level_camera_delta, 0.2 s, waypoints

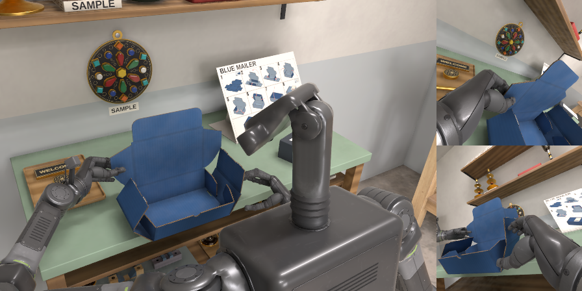R 108 693 920, -98 17 -2, -14 -68 72, 75, tips 15 2 125, 21 91 125, 4 92 125, -13 93 122, -28 94 108. L -251 616 910, 80 30 53, 51 14 -85, 0, tips 16 -40 124, 20 -53 125, 4 -51 125, -12 -50 121, -28 -50 109. Base. Camera 1569, 2 51 86, 100 -4 0

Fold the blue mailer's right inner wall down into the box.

R455490490504510510500t500500500i500500500m500501501r500500500l500499500 L500506500500500500500t497480491i500511495m501507498r500502499l500500500 B500500500
